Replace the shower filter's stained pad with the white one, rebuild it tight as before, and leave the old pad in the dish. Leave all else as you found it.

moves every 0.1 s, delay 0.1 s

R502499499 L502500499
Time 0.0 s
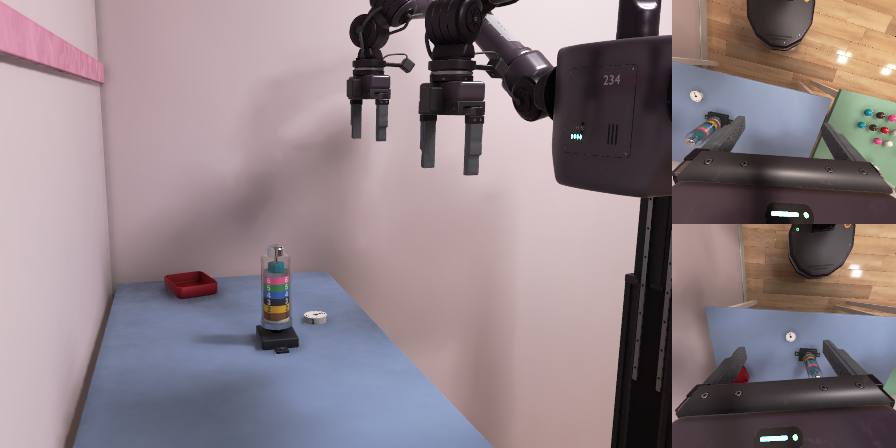C511 R517517593500600500538500408110e576440642 L543524494500600500538500408110e610445461

B503499497
B510497490
B520495480
B529492471
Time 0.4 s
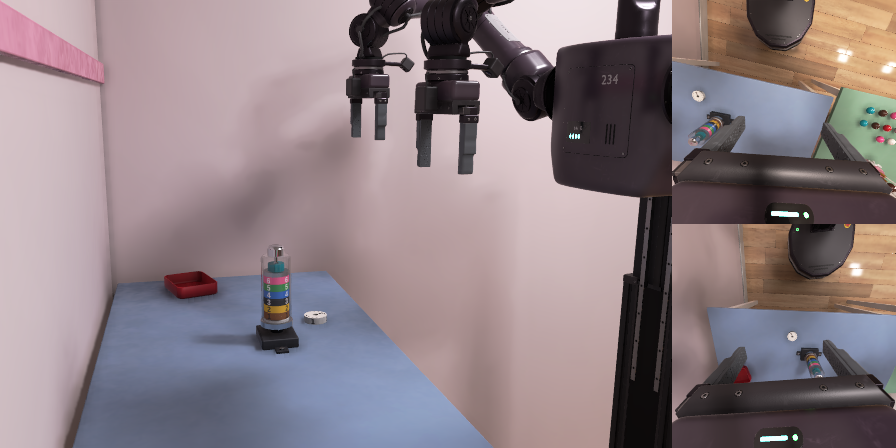C511 R516517596500600500535500406110e573440643 L538523497500600500535500406110e602446462

L496501501 B536490464
B540488460
B542487457
B541487457
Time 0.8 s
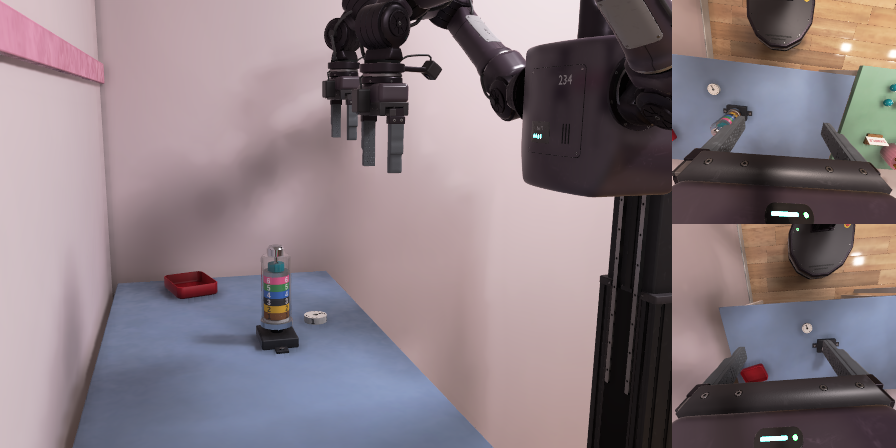C511 R503518609501600500525500403110e568440648 L514524508500600500525500403110e581446465

B538488460
B534490466
R503498499 B527493473
B518495481
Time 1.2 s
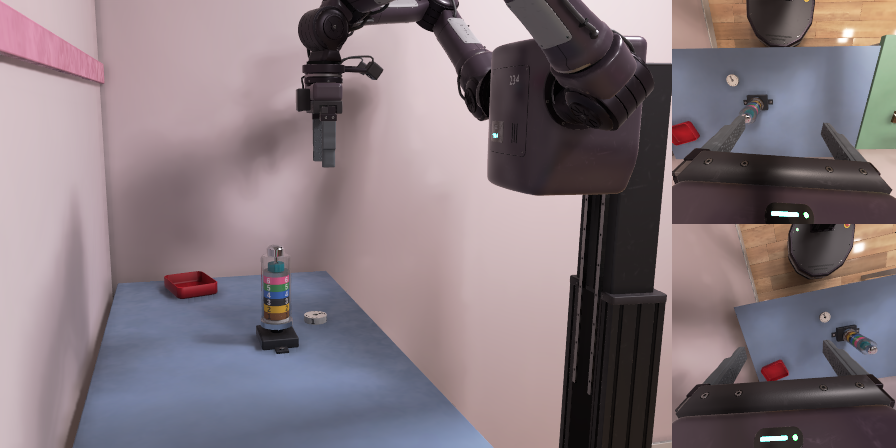C511 R493517625500600500514500401110e563440657 L493524523500600500514500401110e553445473

B508498491
hold
hold
hold
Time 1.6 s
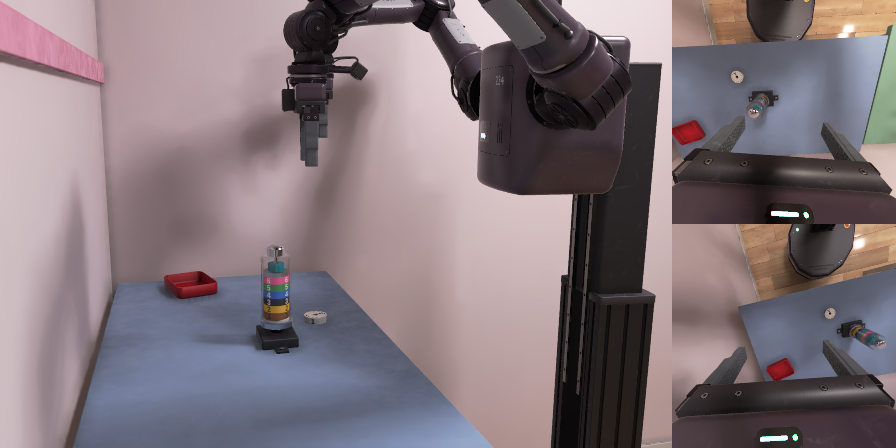C511 R492517628500600500511500401110e562440659 L489523526500600500511500401110e545445475

hold
hold
hold
hold
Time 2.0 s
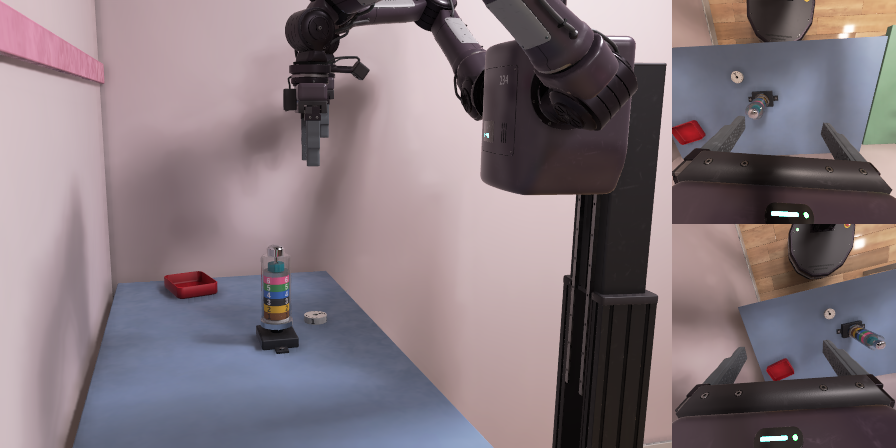C511 R492517628500600500511500401110e561440659 L489524526500600500511500401110e545446476

hold
hold
R502499499
R500500502500499500500
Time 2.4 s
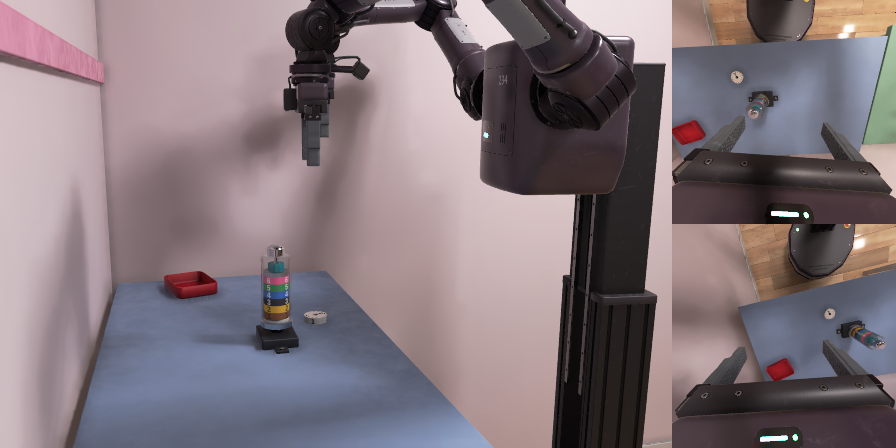C511 R492517628500600500511500401110e561440659 L489523526500600500511500401110e545445475

R500499505500498501500
R501498509500497502500
R503497512500496502500
R504497515500494503500e509501505
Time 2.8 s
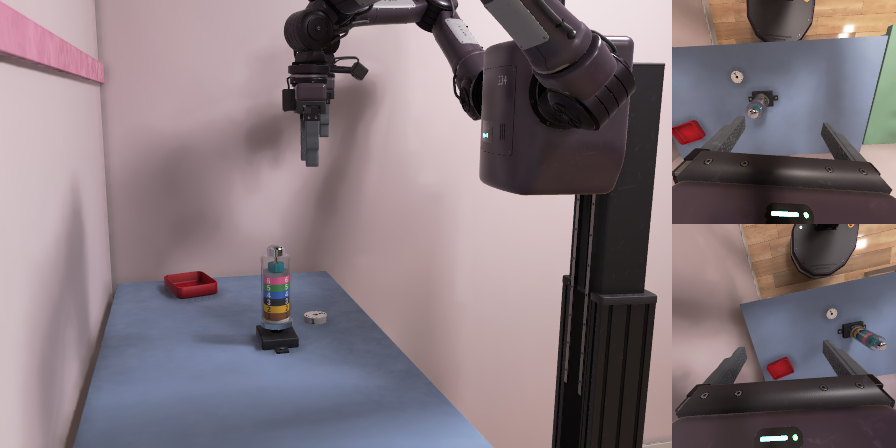C511 R492517632498600500516500401110e563441661 L489524526500600500511500401110e545445476

R504498517500493504500e512501506
R504499519500492504500e513503508 L501500499
R504500521500491504500e513505509
R505501522500489504500e515507510 L501500499
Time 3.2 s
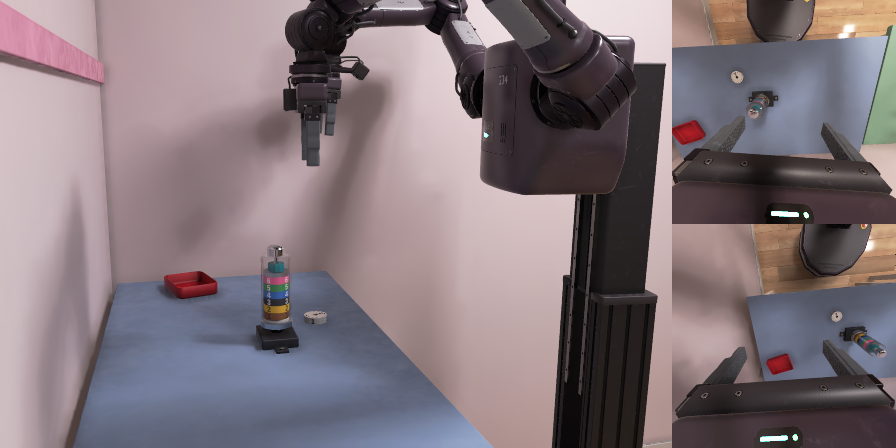C511 R493517640493600499526501404110e569442664 L489524526500600500511500401110e544445476

R507502523500488505500e517509512
R507504522500486505500e518511513
R508507520500484505500e517514513
R508510518500483506500e517516513
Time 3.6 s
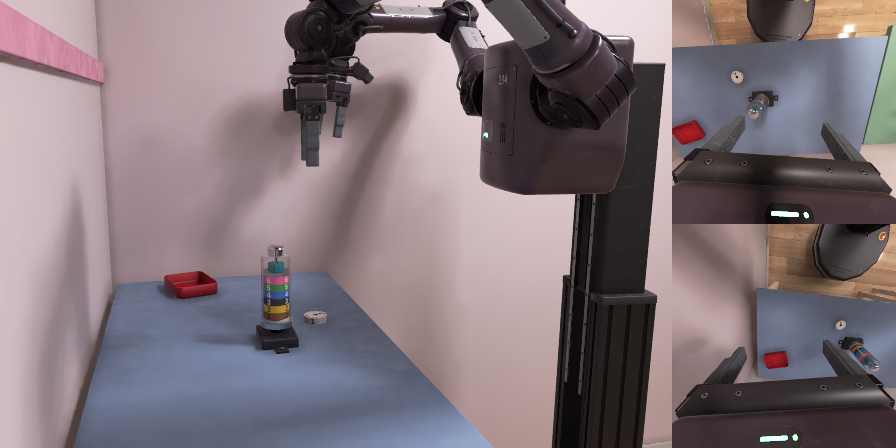C511 R495519650486599496545502411110e577447670 L489524526500600500511500401110e544445476

R506511516500482506500e516518513
R505514513500481507500e514521513
R504516508500479507500e513522513
R503517504501477508500e509525513
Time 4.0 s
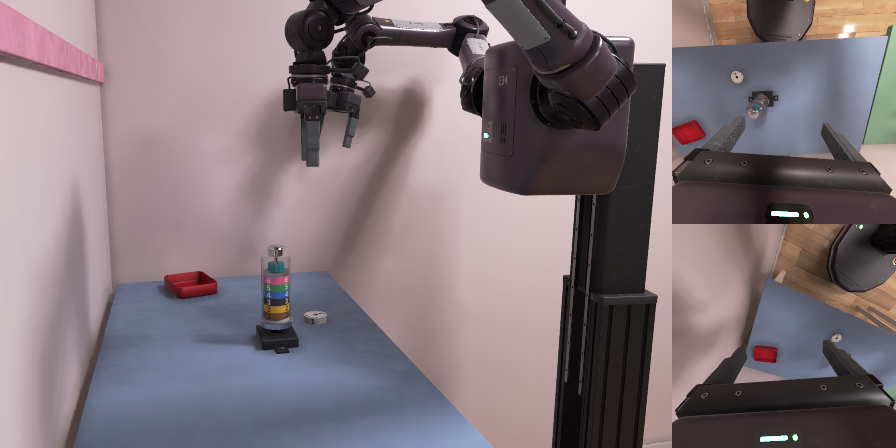C511 R497525657478597490569508428110e586456676 L489524526500600500511500401110e544446476

R501519499502475509500e508529513
R498520493502473509500e503528511
R496519488503472509500e499528510
R494518483504471510500e496531510
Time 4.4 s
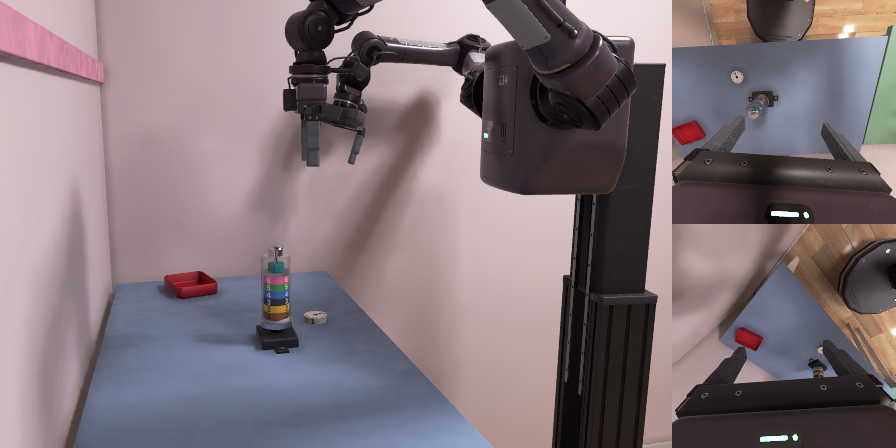C511 R496534656471594481590520460110e590467681 L489524526500600500511500401110e544446475

R493518478504470511500e493530508
R491516474505469512500e489528506
R490513470507469513500e487526505
R489510467508468514500e483525503
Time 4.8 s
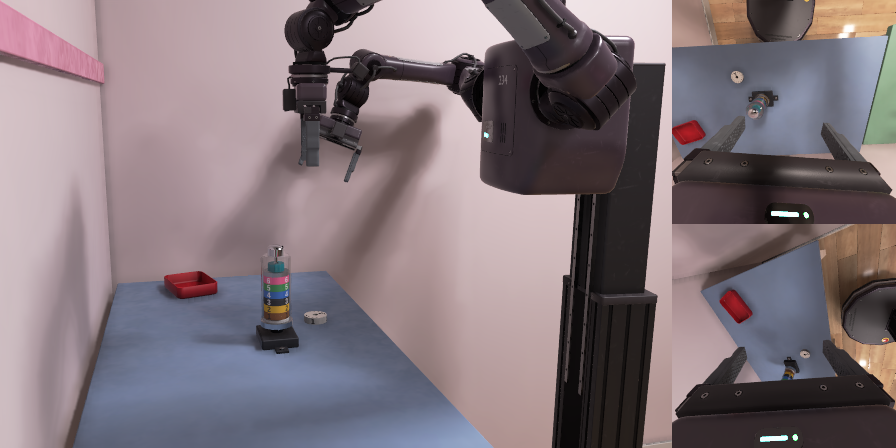C511 R492542646466590473593537507110e588480685 L489524526500600500511500401110e544446475

R489508466508468513500e481521503
R489506465509468514500e479515500
R490504465510469514500e478512499
R491501465511469515500e477510498
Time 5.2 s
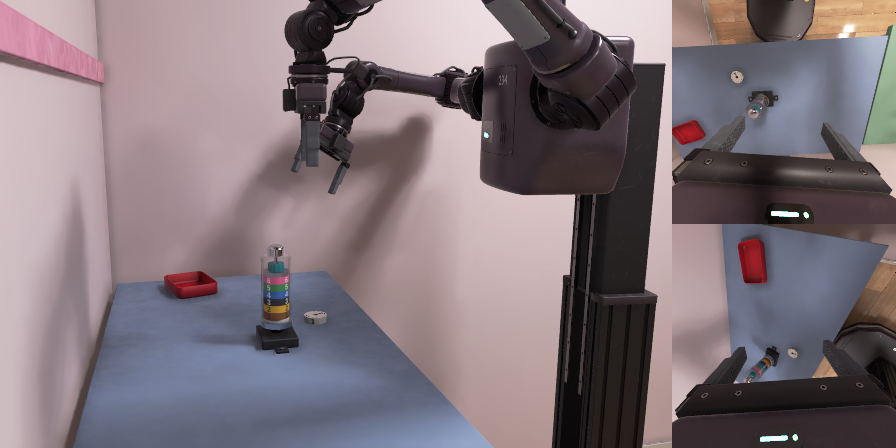C511 R486546629462586466563551559110e579490685 L489524526500600500511500401110e544446475

R492499467512470515500
R493498469512471514500
R495497471512473514500e479504496
R496497474513474514500e481497496 Le498499502
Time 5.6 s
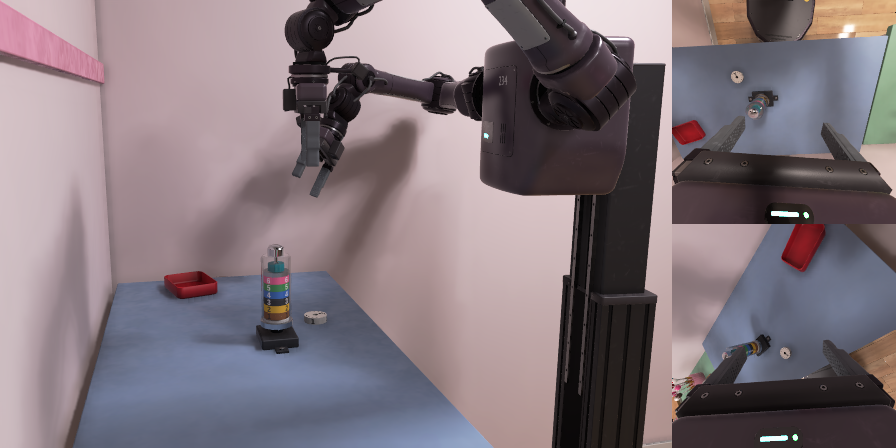C511 R482546617460584464524547585110e572492685 L489524526500600500511500401110e545446476

R496496477513476513500e482494495
R496494477515474514500e480493494 Le499500502
R497495481513478512500e483493495 Le500500502
R498497485511482510500e487494495
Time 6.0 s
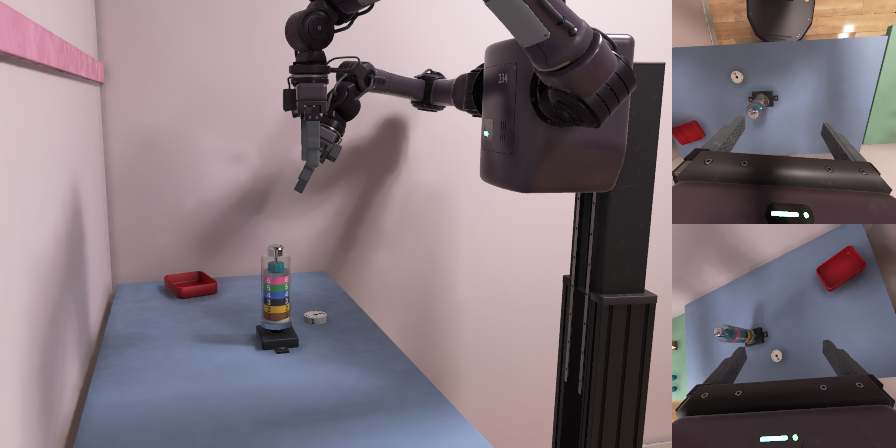C511 R480544607456583466483530594110e564490683 L489524526500600500511500401110e544445475

R499496488510484509500e489493495
R499496490510486508500e490492496
R499496492509488507500e490494496
R500497493507490505500e493493497
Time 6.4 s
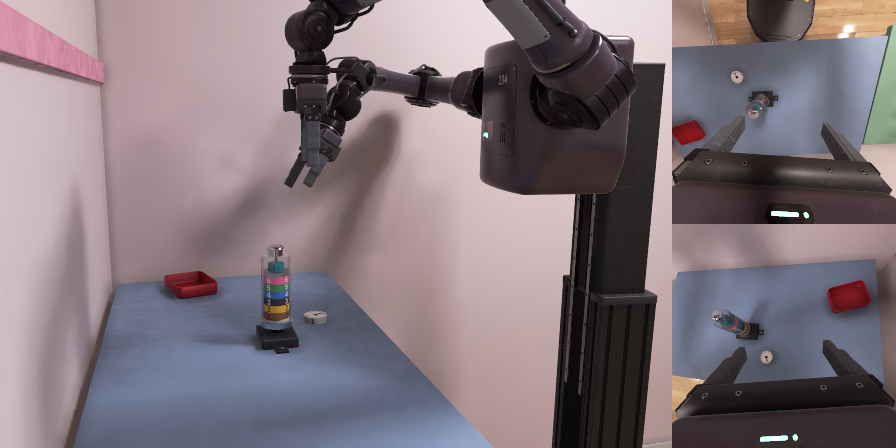C511 R479543602453582468457511590110e560487681 L489524526500600500511500401110e545445476

R501498495505493504500
R500497497504495504500
R501498497503497502500
R501499498501498501500
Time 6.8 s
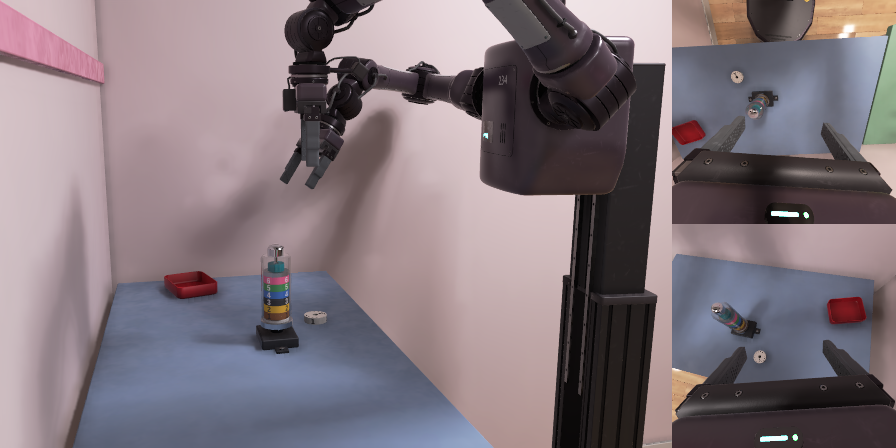C511 R478542601451582470448500585110e558485680 L489524526500600500511500401110e545445476

hold
hold
hold
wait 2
R503498498
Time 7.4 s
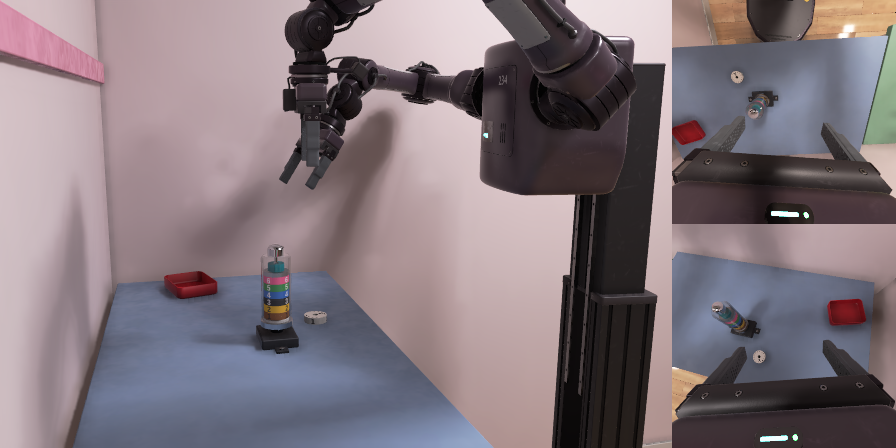C511 R478542600451582469447500585110e558486680 L489524526500600500511500401110e545445476

hold
hold
hold
R503503496500499501500 L501499499500523500500e505491508
R505508492500498502500 L501499499500546500500
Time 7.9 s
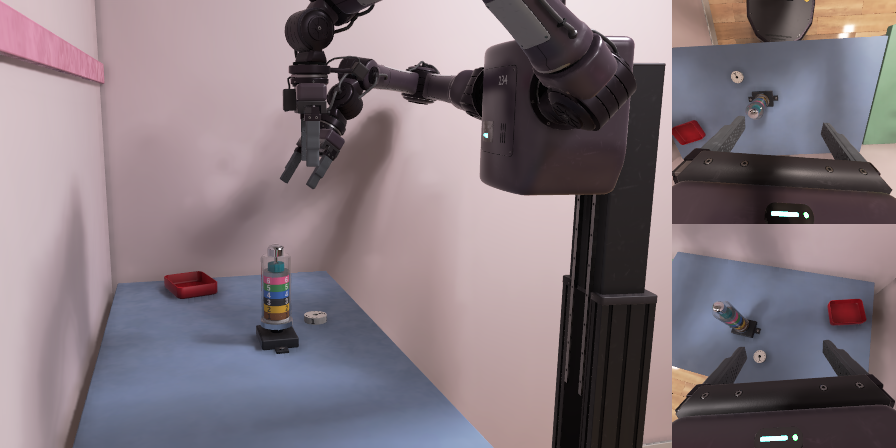C511 R479542600451582469447500585110e558486680 L489524526500600500506500400110e546443477

R509517488498495503500 L502499499500553500500e508488510
R512525482496492505470 L502500499500554500500
R515532478496491506500 L502499499500554500500
R516536474495490507500 L501499499500554500500
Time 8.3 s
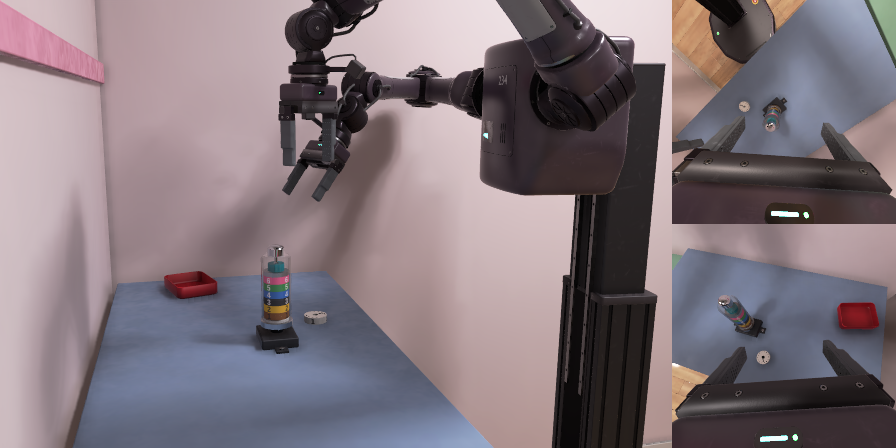C511 R482552594450577462439500579110e560490681 L489524526500600500431500428110e550439480

R515538472494489507500 L501500498501554500500
R513538471493489507500 L501500499501554500500
R508538469493488507500e479508492 L501500499500553500500e501497505
R502537469493488507500 L502499499500553500500e498501502
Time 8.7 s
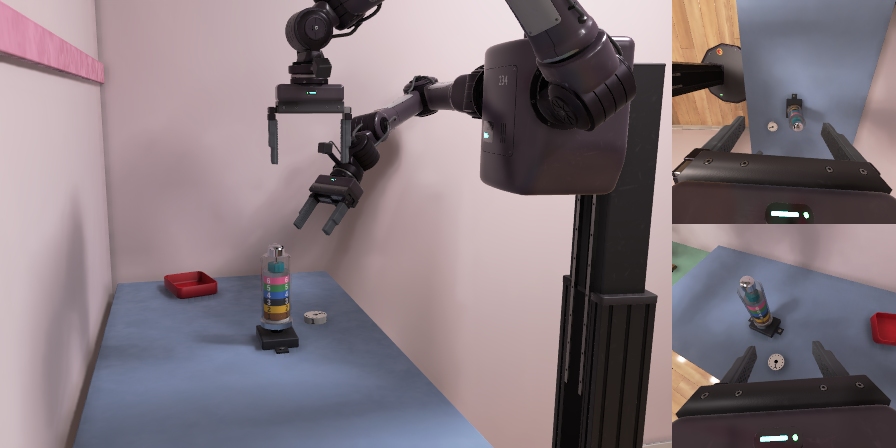C511 R488569581450568447427500568080e556494680 L489524526500600500400500502110e552436482

R496532471493489506500 L501500499500554500500e498501501
R493525474494491504500 L500500499500550500500
R494516481496494503500 L499502502500533501500
R497509489498496502500 L497505507500515501500
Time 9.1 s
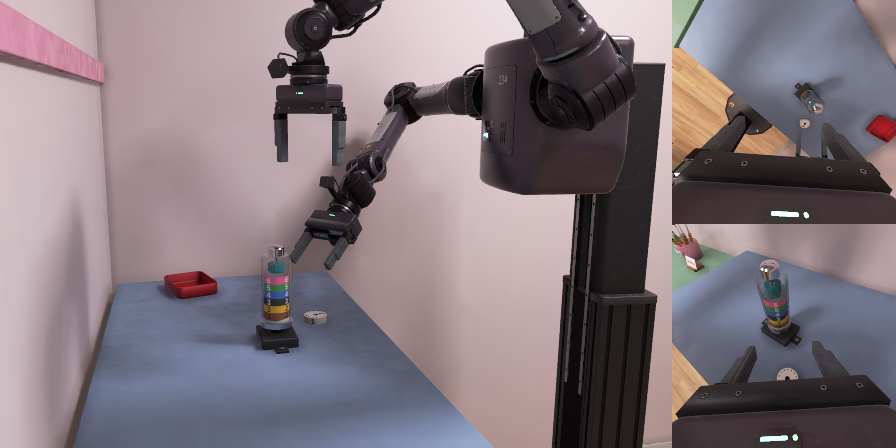C511 R486582570454559434418500557080e544499673 L488524526500600500429500571110e552435484

R499503495 L491510514500510501500
L485515520500513500460
L480519524500516500460
L478521527500517500460e475523528
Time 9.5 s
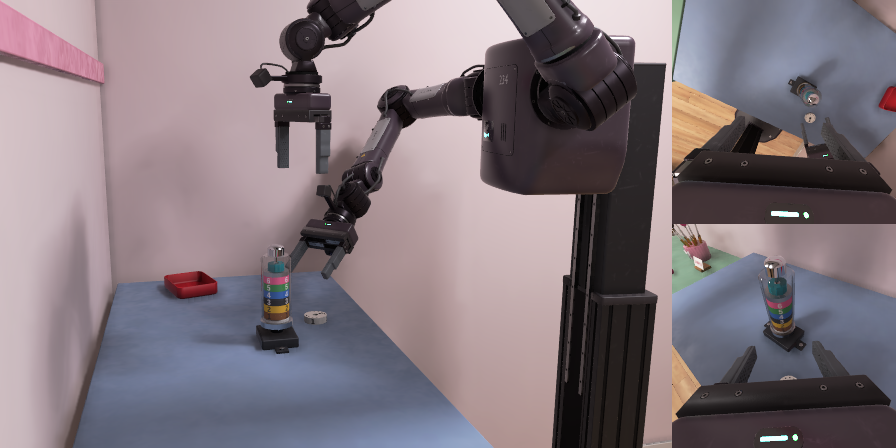C511 R485584568455558432416500555080e543500672 L484528532500600500442500582110e548437490

L479524525500518500500e476526526
L482527522501519501460e479526524
L488529516501518501464e481527516
L493532509500517501500e481528510
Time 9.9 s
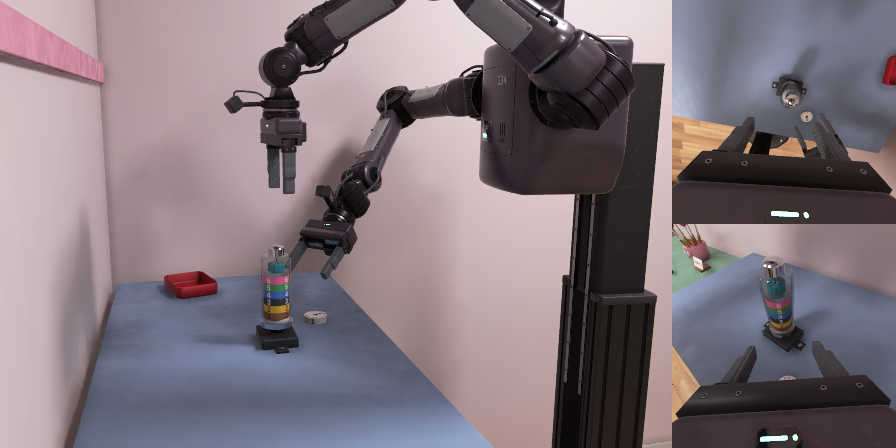C511 R485584568455558432416500555080e543500672 L474540544500600500468500595076e538447501

L497532504500516501500e483527504
L500530501500514500500e488523501
L501528499500512500500e490521500
L501525499500511501500e491520499
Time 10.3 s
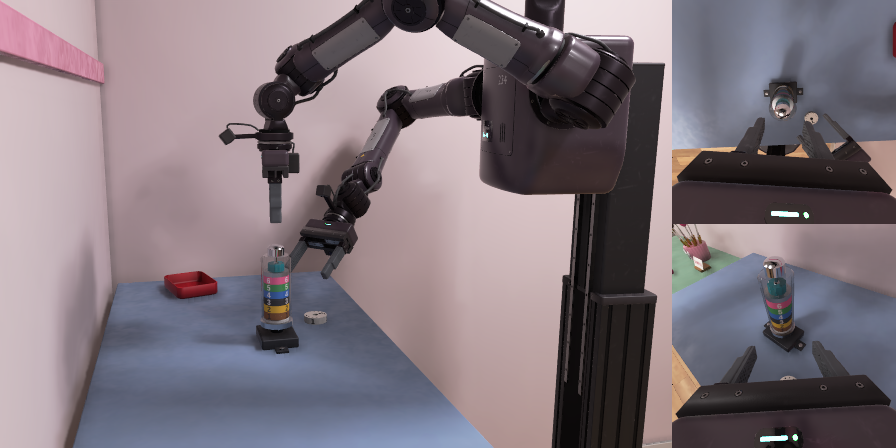C511 R485584568455558432416500555080e543500672 L472556547500600500494500600054e531460503

L502519499501508501500e493515499
L502513499501505500500e495512501
L502506498500503500500e497508502
L502501499
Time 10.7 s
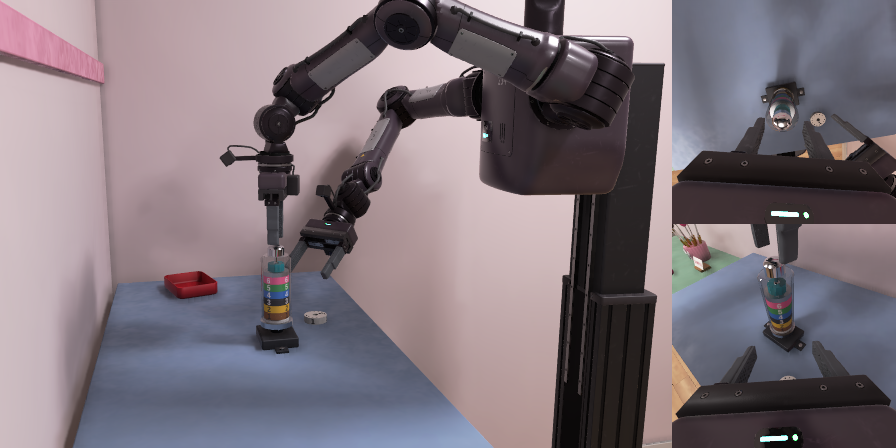C511 R485584568455558432416500555080e543500672 L472564547500600500505500600054e529465502

hold
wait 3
R501500499 L502499498
R501500500
L502499498
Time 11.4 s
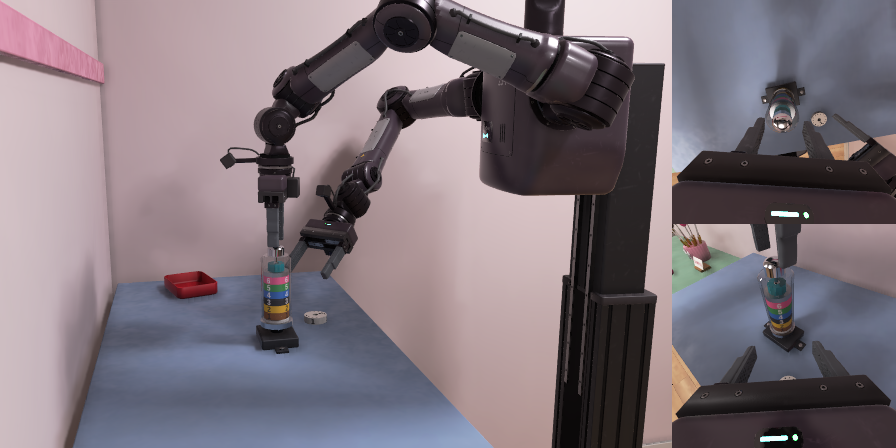C511 R485584568455558432416500555080e543500672 L472563547500600500506500600054e529465502

hold
hold
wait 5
L502503499
L502507498
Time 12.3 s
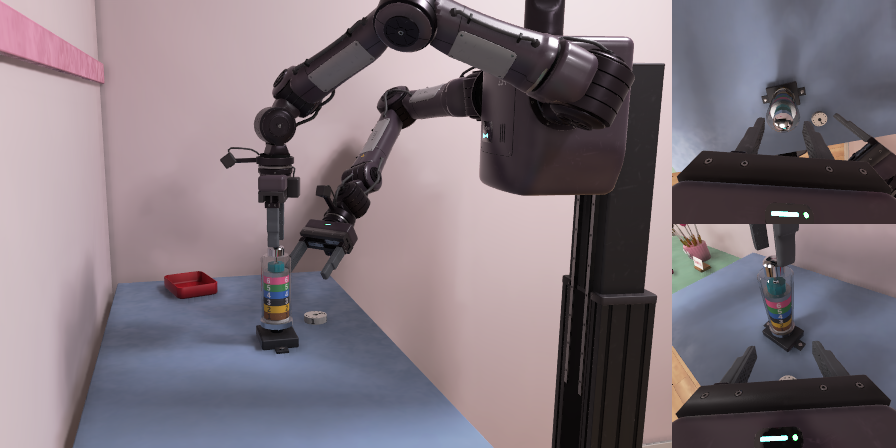C511 R485584568455558432416500555080e543500672 L472563547500600500506500600054e529464502

L501509497
L501509497
hold
L502501499
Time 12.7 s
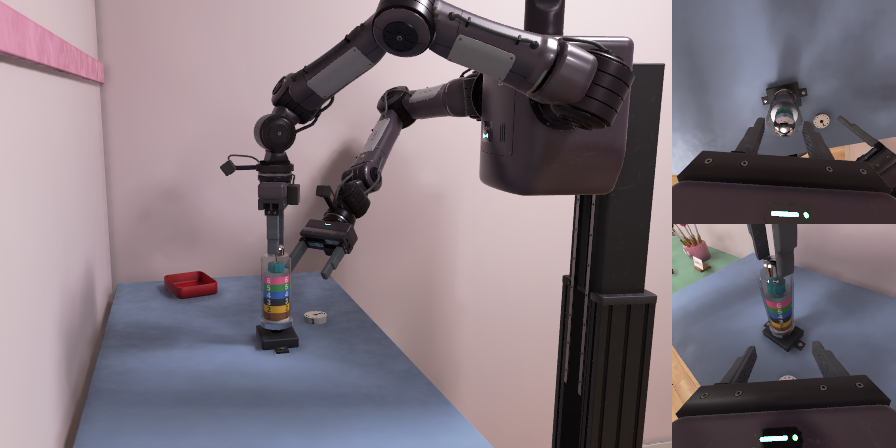C511 R485584568455558432416500555080e543500672 L472567546500600500506500600054e528467501

hold
L502499500500500500460
L501499499500500500460
L501499499500500500460
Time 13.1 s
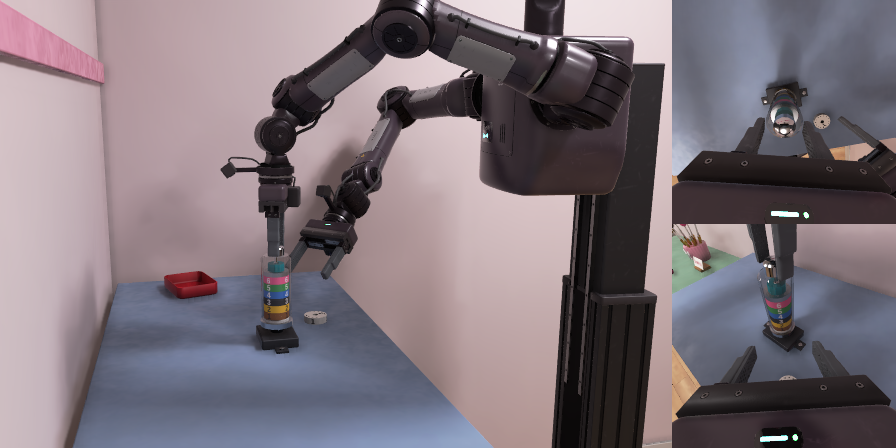C511 R485584568455558432416500555080e543500672 L472568546500600500506500600054e528467502

hold
hold
L502500499500500500461
hold
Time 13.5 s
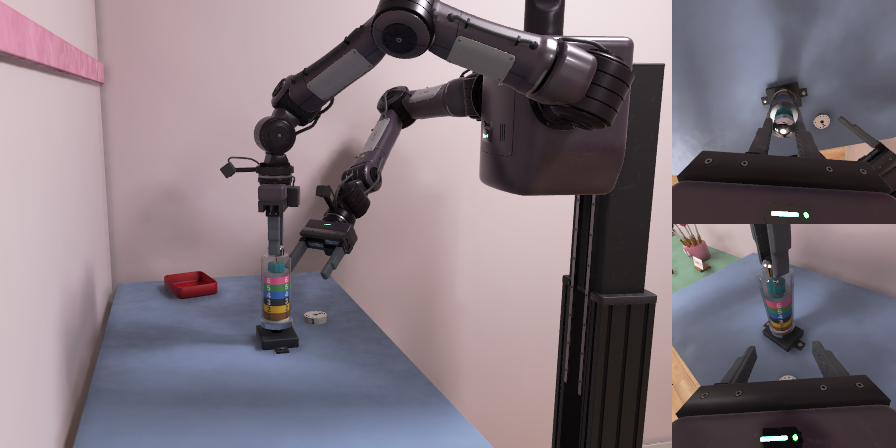C511 R485584568455558432416500555080e543500672 L472568546500600500506500600031e528467502

hold
L502500499500488500500
L502499499500466500500
L502499499500452500500
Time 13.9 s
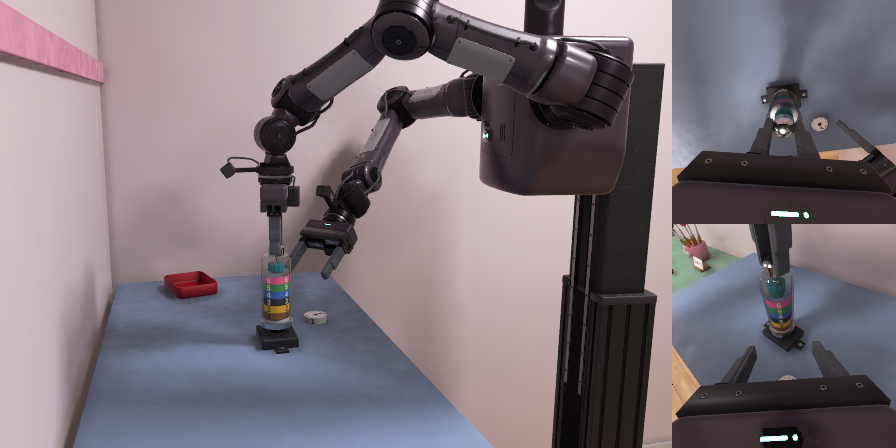C511 R485584568455558432416500555080e543500672 L472568546500600500491500600030e527467501

R501499499 L502499498500448500500
L502499498500448500500
L502499498501448500500
L502499498501448500500e497512497
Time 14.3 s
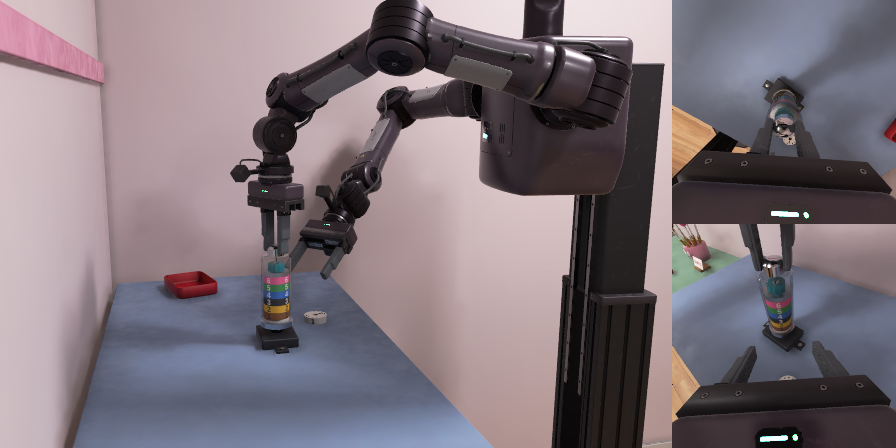C511 R485584568455558432416500555080e543500672 L472568546500600500422500563030e525474498

L502498498500447500500e499504502
L502498498500447500500e499503504
L502498498500448500500e499504503
L502497498500448500500e500501503
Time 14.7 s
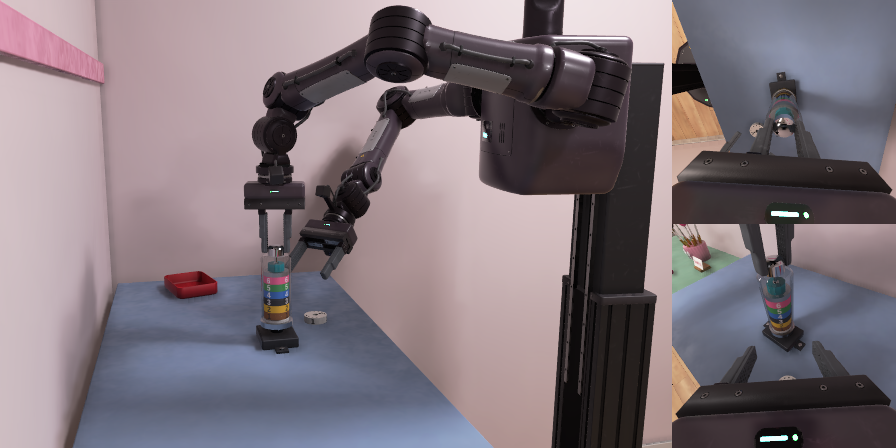C511 R485584568455558432416500555080e543500672 L472568546500600500403500477030e525477496

L502497498500448500500e500500504
L502497498500448500500e500499504
L502497498500448500500e500499505
L502496498500447500500e500500504
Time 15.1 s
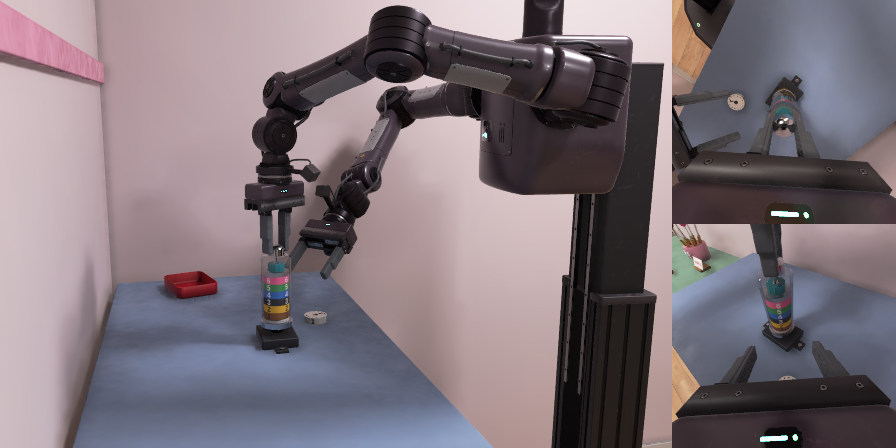C511 R485584568455558432416500555080e543500672 L472568546500600500441500420030e525477496

L503496498500447500500e500501502
L503496498500460500500e499503503
L503496498500482500500
hold
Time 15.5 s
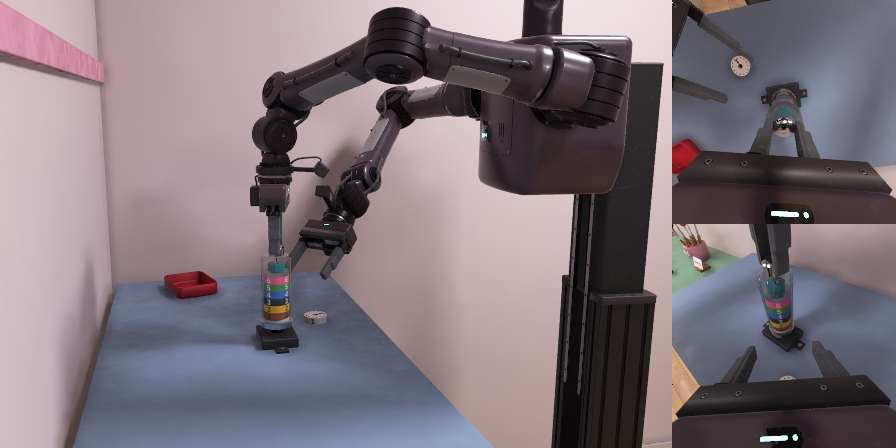C511 R485584568455558432416500555080e543500672 L472567546500600500502500400030e525477496

L503496498500500500500
L503496498500500500500
hold
L503496498500500500510
hold
L503496498500501500500
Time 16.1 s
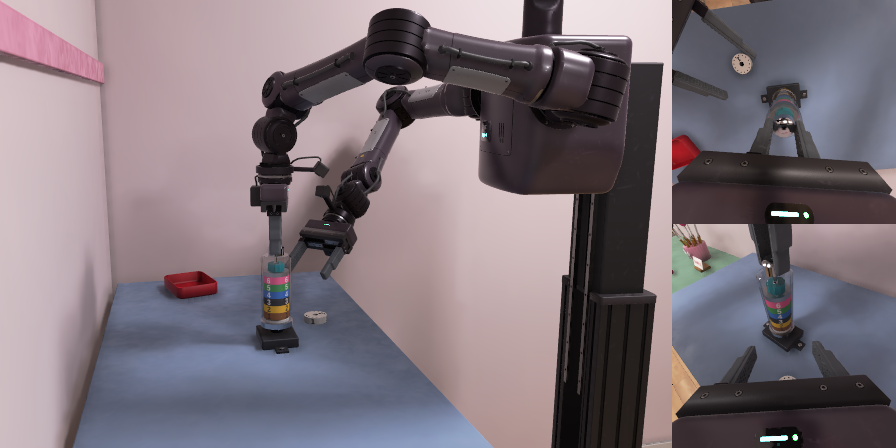C511 R485584568455558432416500555080e543500672 L472567546500600500505500400030e525477496

hold
hold
hold
L500501500500513500500
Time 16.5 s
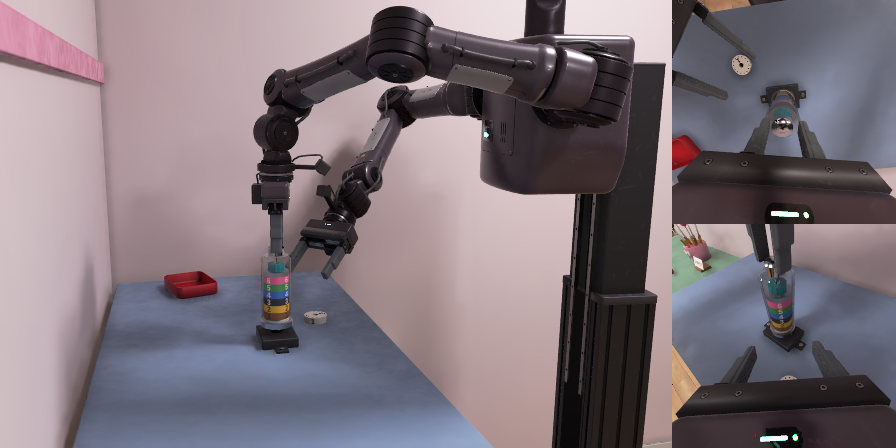C511 R485584568455558432416500555080e543500672 L472566546500600500504500400040e525477496

L501501500500534500500
L502499499500548500500
L502498499500553500500e504486508
L502499499500553501500
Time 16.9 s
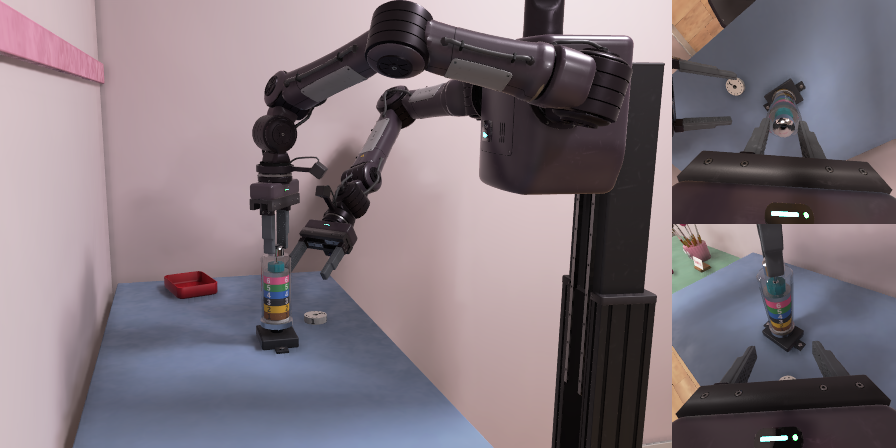C511 R485584568455558432416500555080e543500672 L472567546500600500451500413040e525475497

L502499499500553500500
L501500499500553500500e504488511
L501500499500553500500e503491509
L502499499500553500500e500500504
